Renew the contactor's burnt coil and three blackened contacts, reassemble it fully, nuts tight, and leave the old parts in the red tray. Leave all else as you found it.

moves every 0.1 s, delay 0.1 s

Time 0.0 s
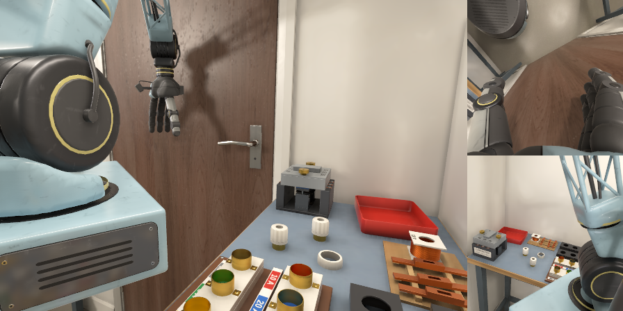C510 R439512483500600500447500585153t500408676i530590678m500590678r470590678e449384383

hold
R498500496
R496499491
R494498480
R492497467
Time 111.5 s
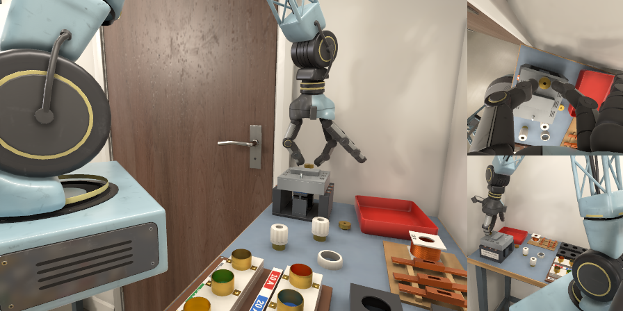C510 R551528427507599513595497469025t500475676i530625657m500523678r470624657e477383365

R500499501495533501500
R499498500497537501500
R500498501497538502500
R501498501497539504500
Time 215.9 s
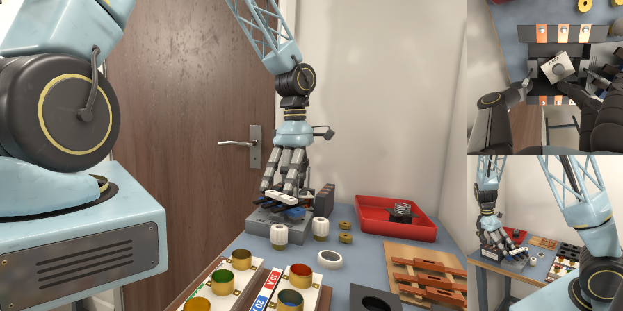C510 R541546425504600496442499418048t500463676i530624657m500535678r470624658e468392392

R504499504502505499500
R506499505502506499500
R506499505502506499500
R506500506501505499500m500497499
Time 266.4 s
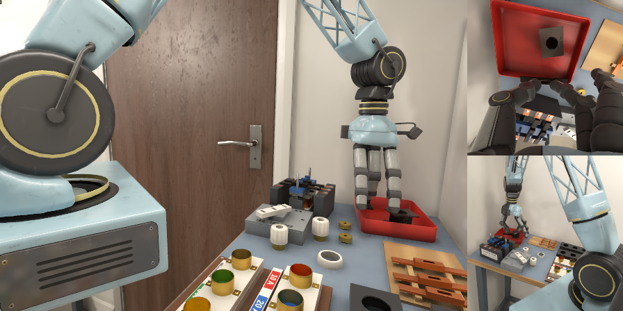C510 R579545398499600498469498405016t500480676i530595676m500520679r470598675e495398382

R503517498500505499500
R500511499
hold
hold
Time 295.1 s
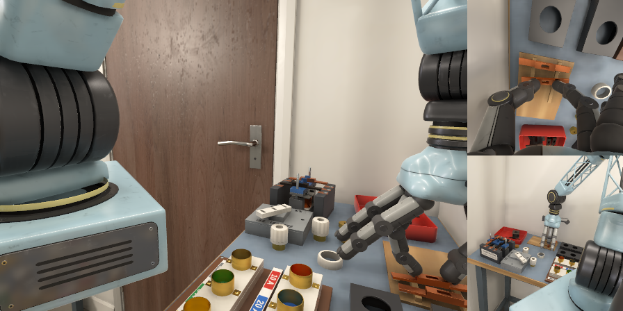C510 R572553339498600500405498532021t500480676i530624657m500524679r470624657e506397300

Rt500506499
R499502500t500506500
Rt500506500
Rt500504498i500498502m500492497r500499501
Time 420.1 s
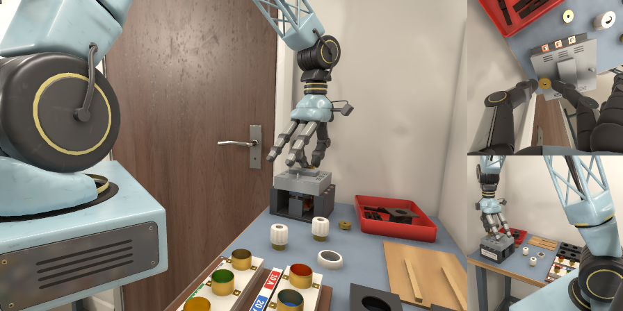C510 R551529426498600498422497438026t500475676i530624657m500523678r470625657e469390387

R501486495500497500500
R503484488500493500500t500499500
R507489477500487500500t500496500m500504500
R510499467500481500500
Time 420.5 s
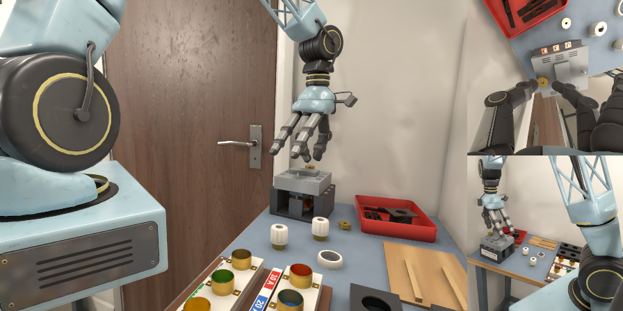C510 R553524421498600498429497430027t500474676i530624657m500524678r470625657e469387382

R511506464500479500500
R509507467499481500500
R507505474499486500500
R505504482500490500500
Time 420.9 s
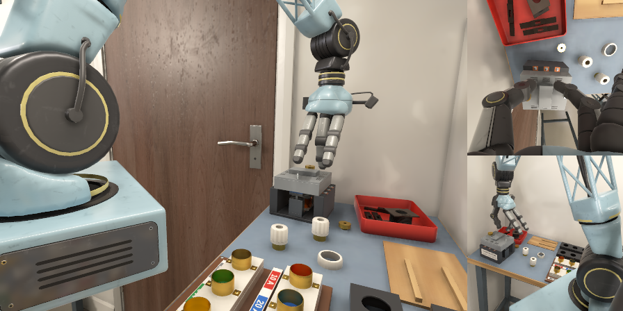C510 R557526407499600497450497413033t500471676i530624657m500527678r470625657e472385376

R504503487500492500500
R502503490500494500500
R502503491500495500500
R503504490499495500500
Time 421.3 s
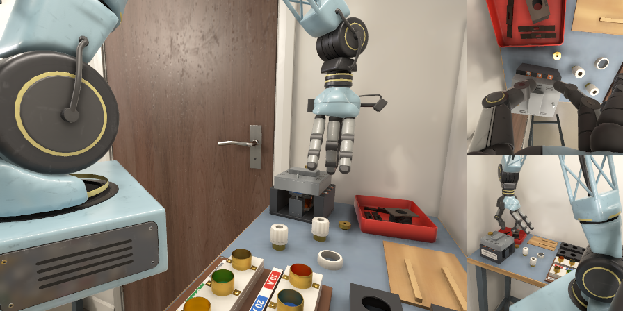C510 R558528402499600497460497408033t500471676i530624657m500527678r470625657e474385374

R504505490499495500500
R503507493500495500500
R502512491500495500500
R503521487500493500500
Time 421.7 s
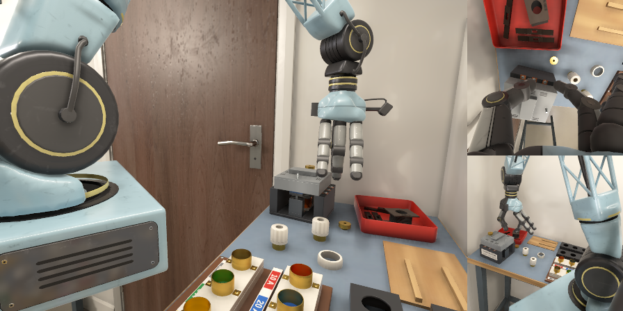C510 R559532398499600497468497405033t500471676i530624657m500527678r470625657e476386374

R505530484500491500500
R506535482500489500500
R505533484500491500500
R502528489500494500500
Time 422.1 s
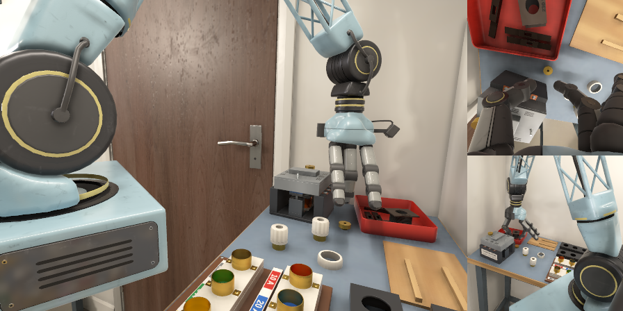C510 R562544391499600497480496402033t500471676i530624657m500527678r470625657e485390376

R501520494500496499500
R500513497
R500507499
hold
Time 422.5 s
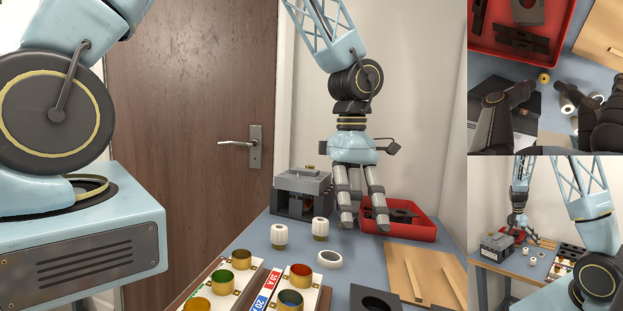C510 R562551390500600496484496401033t500471676i530624657m500527678r470625657e489392378

hold
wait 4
R500503500501500501500
R500507500
R501511500
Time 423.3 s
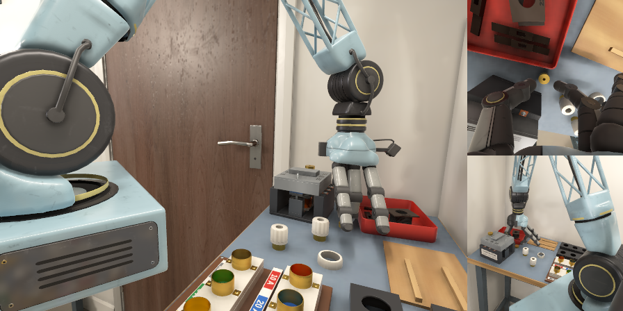C510 R562553390499600497484497401033t500471676i530624657m500527678r470625657e491393378

R500513501
R500511500
R500507500
R500503500
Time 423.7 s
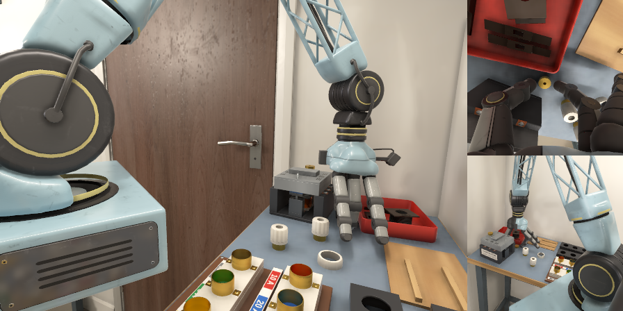C510 R562557390499600497484497401033t500471676i530624657m500527678r470625657e493395379

hold
hold
Rt500501500m500498500
Rt500505500m500495500
Rm500495500
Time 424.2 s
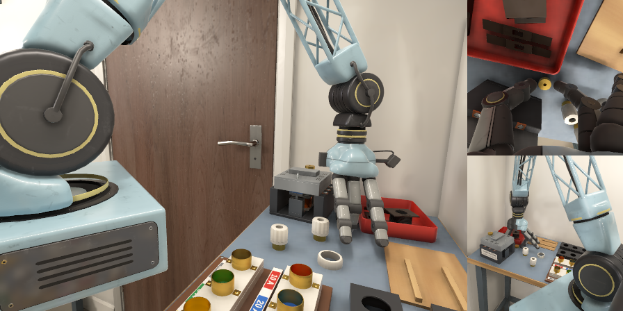C510 R562557390499600497484497401032t500471676i530624657m500526678r470625657e493395379

Rm500495500
Rt500505500m500495500
Rt500505500m500495500
Rt500501500m500498499
Rt500503498i500498502m500493497r500498502
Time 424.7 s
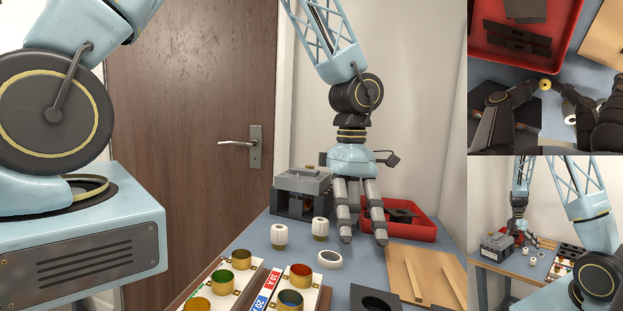C510 R562557390499600498484497401022t500476676i530624657m500521679r470625657e493395379

Rt500507497i500493506m500487495r500494505
Rt500509496m500485494r500493506
Rt500509497i500492506r500493506
Rt500509497i500492506m500487495r500492506
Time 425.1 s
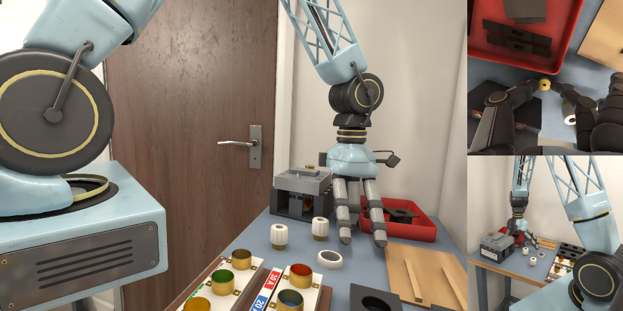C510 R562557390499600497484497401020t500476675i530619662m500519677r470619662e493395379

Ri500492506r500492506
Ri500492505r500492506
Ri500492505r500492505
Ri500492505
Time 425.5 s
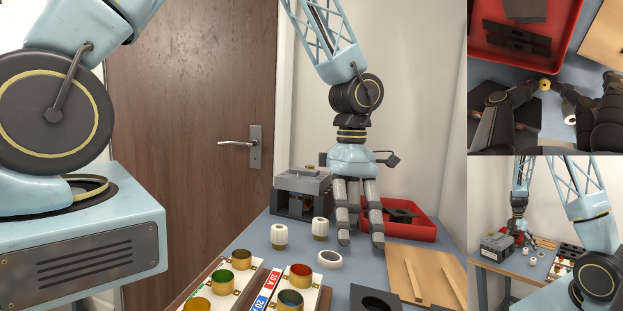C510 R562557390499600497484497401020t500476675i530609669m500519677r470611668e493395379

R500499500i500492505r500497502
R500498500i500492504r500496502
R500495500
R500491500
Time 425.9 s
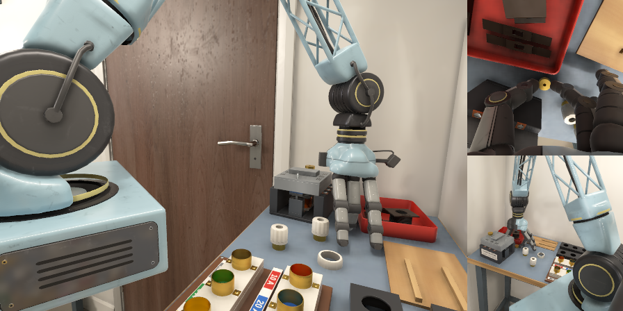C510 R562556390499600497484497401020t500476675i530598675m500519677r470603673e493395379

R500482500500499500500i500496502r500497502
R499475500500498500500r500496502
R498475501500496500500
R497479501500495500500i500499500r500499500
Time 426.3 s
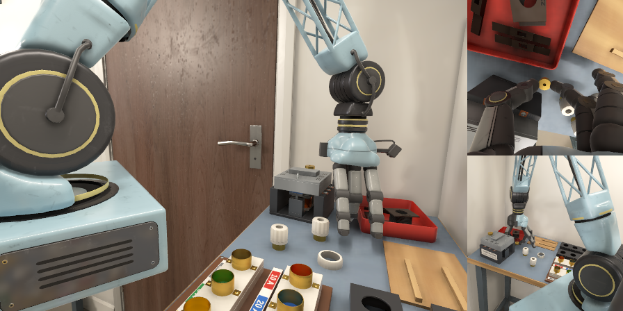C510 R561547390499600498487497401020t500476675i530595676m500519677r470599675e487391375

R498486501500495500500t500509497r500499500
R498489501500495500500r500498500
R497485502500492500500
R495478503500489500500r500497501
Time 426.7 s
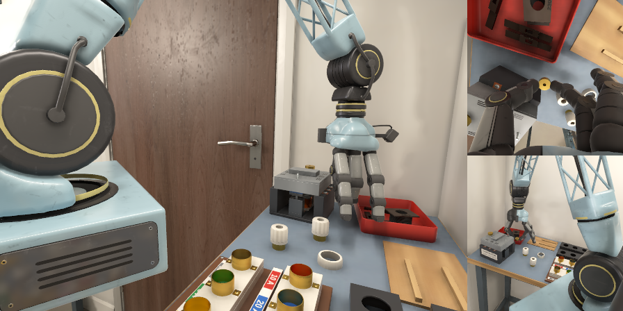C510 R560541391500600498496498400020t500476675i530594676m500519677r470596675e483388372

R494475503500487500500
R495477504500488500500
R496483503499491501500
R496489502499493501500
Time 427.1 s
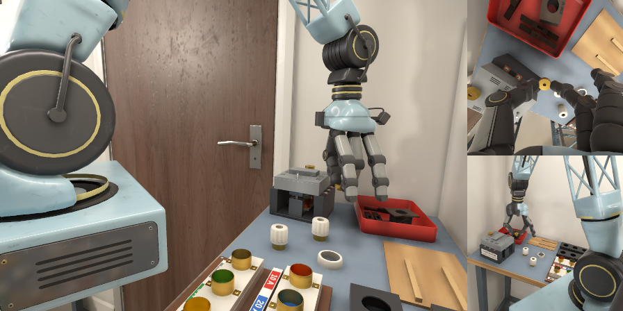C510 R558532392500600497513497401020t500476675i530594676m500519677r470595676e477384367

R496491503500489500500
R493490504500483500500
R488490506500474500500
R485491510500466500500
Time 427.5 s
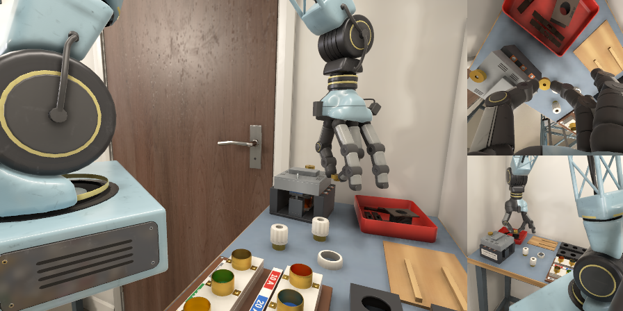C510 R556528394501600497532497405020t500476675i530594676m500519677r470595676e474382363

R483492510500462500500
R482493510500462501500
R483493510500462501500
R484494510500462501500
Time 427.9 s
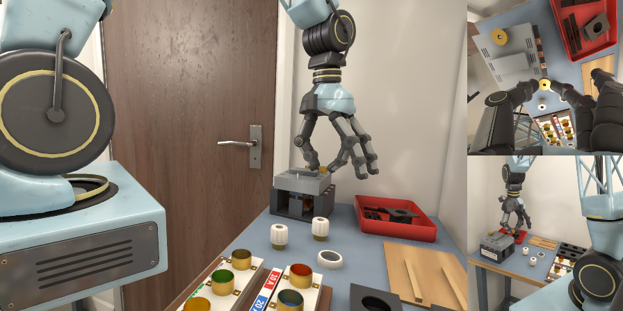C510 R548525399502600498582497442020t500476675i530594676m500519677r470595676e469379358

R483494510500462500500
R483494510500463500500
R485493509500466501500
R487495508500471501500
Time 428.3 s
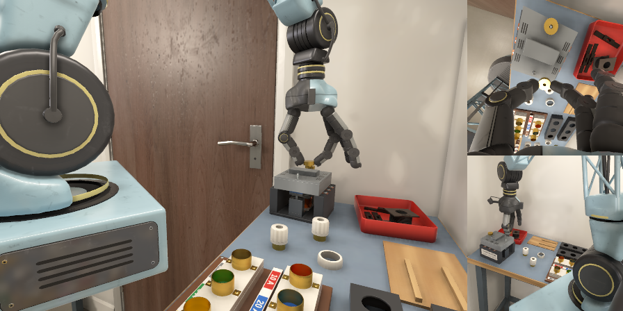C510 R541522403503600499600497494020t500476675i530594676m500519677r470595676e465377354

R491497506501479501500
R494498504501487500500
R498498501500494500500
hold
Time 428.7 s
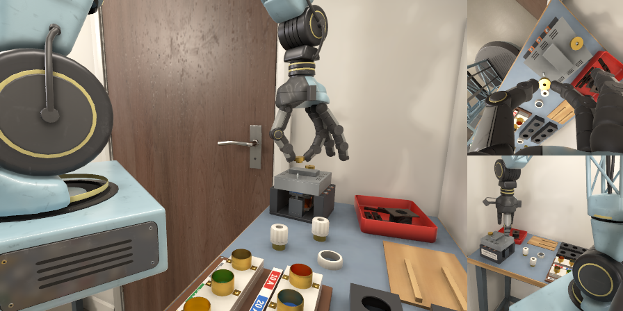C510 R538521405503600500599497516020t500476675i530594676m500519677r470595676e464377353

hold
R500500500
hold
hold
hold
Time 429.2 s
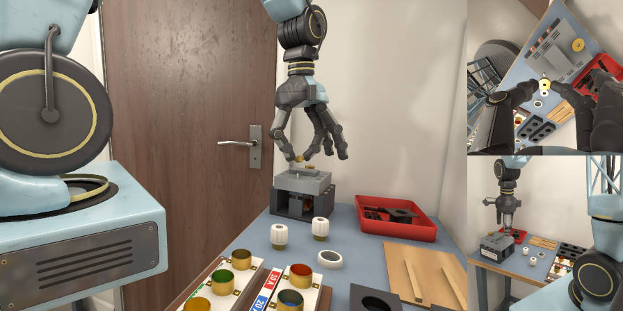C510 R538521405503600500599497516020t500476675i530594676m500519677r470595676e464377353

hold
R500505500
R500510500501499499500
R500514500
R500515500
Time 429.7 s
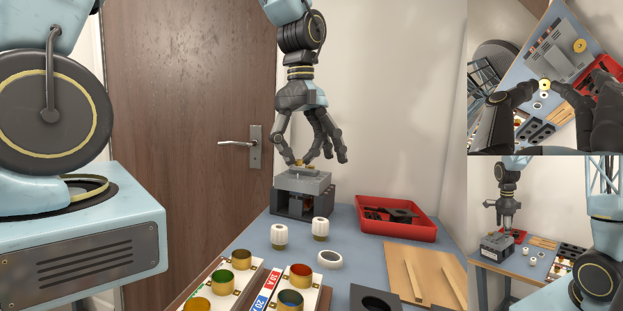C510 R538525405503600501598496517020t500476675i530594676m500519677r470595676e466377354

R500514500
R500511500
R499507500
R500505500
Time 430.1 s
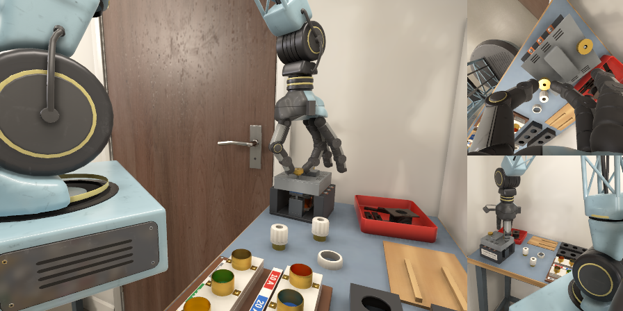C510 R538530405503600501599496517020t500476675i530594676m500519677r470595676e468378357

R500503500
hold
hold
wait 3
R501500500500510500500
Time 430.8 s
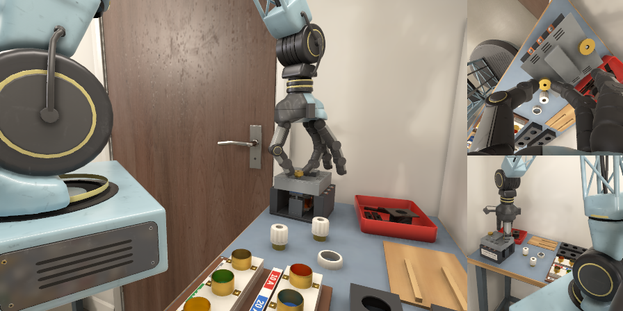C510 R538530405503600501599497517020t500477675i530594676m500520678r470595676e469379357

R501500500500521500500
R500501500500531500500
R500501500500537500500
R500500500500541500500
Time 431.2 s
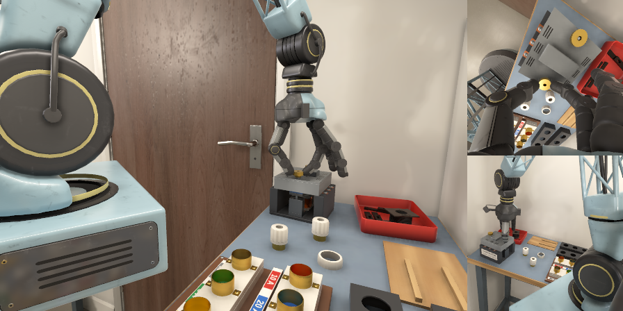C510 R538530405503600500598497482020t500477675i530594676m500520678r470595676e468379359

R500500500500542499500
R500501499500542499500
R500501499500541500500
R500501499500538500500
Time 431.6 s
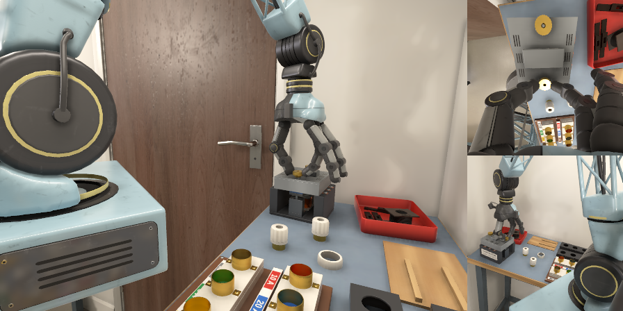C510 R538530405503600498570497428020t500477675i530594676m500520678r470595676e466379362

R500501499500534500500
R500500499500526500500
R500501499499517500500t500507498m500490497
R500501499499509500500t500502499m500497499
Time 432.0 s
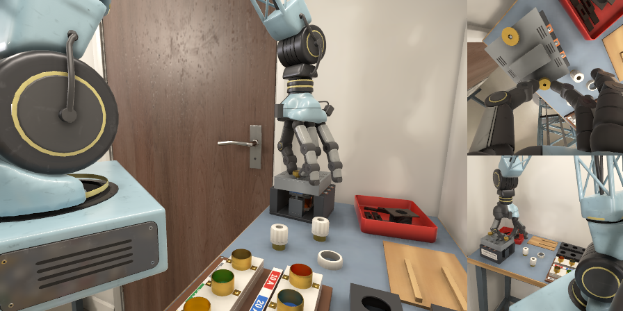C510 R538530405501600497531497405020t500477675i530594676m500520677r470595676e466380364

Rt500499500m500501500
hold
Rm500501500
Rt500499500m500501500
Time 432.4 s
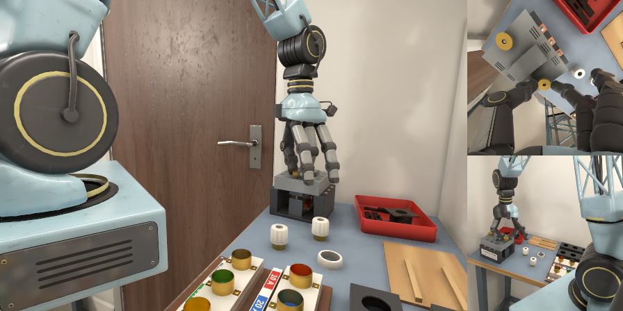C510 R538530404501600497527496404025t500473675i530594676m500522678r470595676e466380365

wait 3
R500497500t500501500
R500495500
R500494500
R501495500
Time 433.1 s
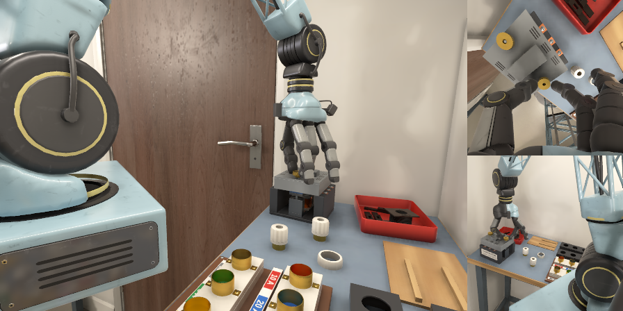C510 R538529404501600497527496404025t500474675i530594676m500522678r470595676e465379364

Ri500506497m500502500r500505497
Ri500518491r500517491
Ri500520489m500502500r500520488
Rt500499500i500518488r500517490
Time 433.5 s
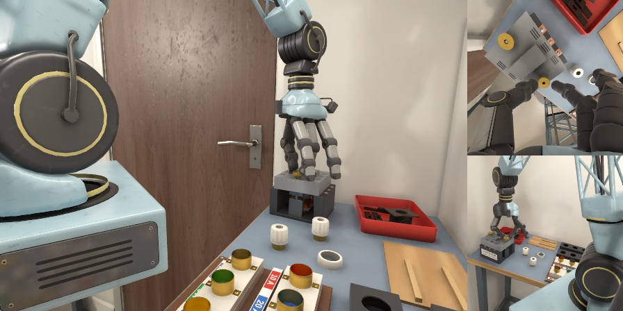C510 R538528405501600496527496404026t500474675i530606671m500523678r470605671e465379364

R500500500500498500500t500500501i500515488m500499500r500516488
R500499501501491500500t500501500m500497499r500511492
R499499501501482500500t500505499i500502498m500492498r500503498
R499498500500470500500t500501500i500503498m500499500r500503498
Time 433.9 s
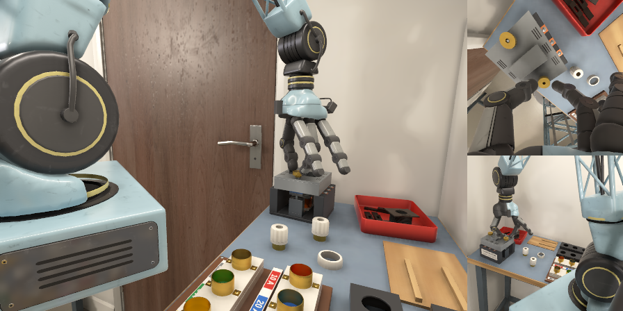C510 R538528405501600497536497407025t500474676i530623658m500522677r470623658e465379362

R500498500500461500500t500504499i500499501m500495499r500499500
R501498500500458500500t500499501i500503498m500504502r500502498
R500499499500457500500i500501499m500503501r500503497
R500499500500458500500
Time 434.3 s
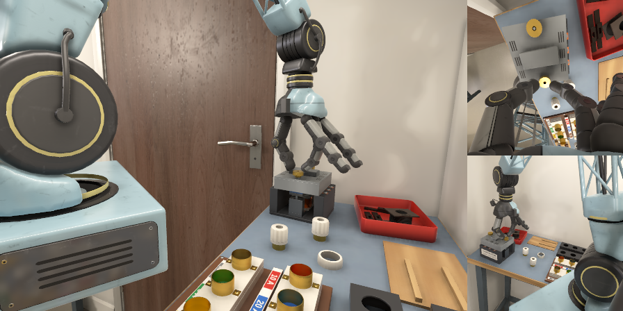C510 R538527405503600498580497441020t500477675i530624658m500520678r470621661e465378359

R500498501500459500500
R500498500500459500500
R500499500500459501500r500504496
R500499500500459501500
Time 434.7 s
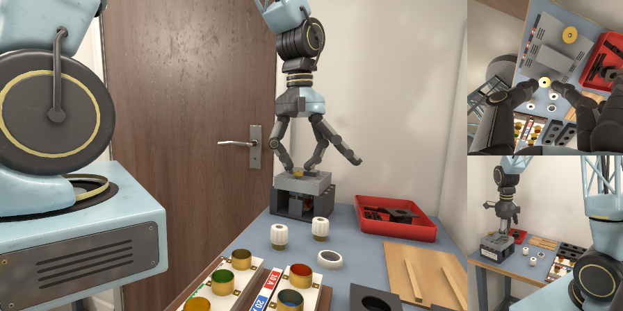C510 R538527405503600500600497499024t500476676i530624657m500522678r470622659e466378356

R500500500500459500500
R500500500500459500500
R500500500500459500500r500503497
R500500500500459500500
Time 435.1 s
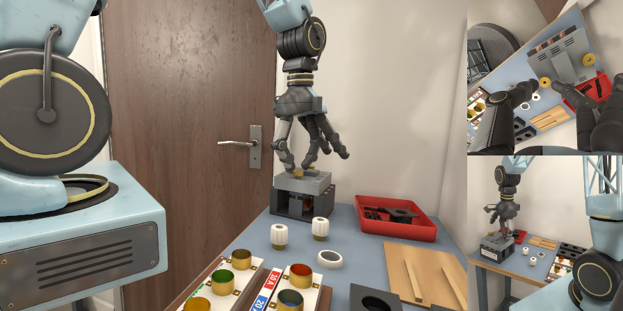C510 R538527405502600502582497557024t500475676i530625657m500522678r470622659e468378354

R499500500500459500500
R500500500500459500500r500503497
R500500500500459500500
R500500500500459500500
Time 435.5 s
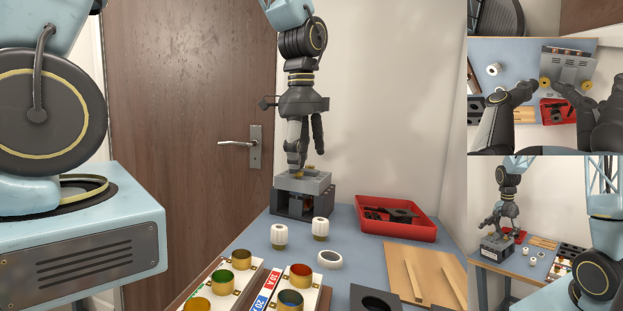C510 R538527406501600503534497594024t500475676i530625657m500522678r470621660e470378352

R500500500500458500500
R500500500500457500500r500503497
R500500499500457500500
R500500499500457500500
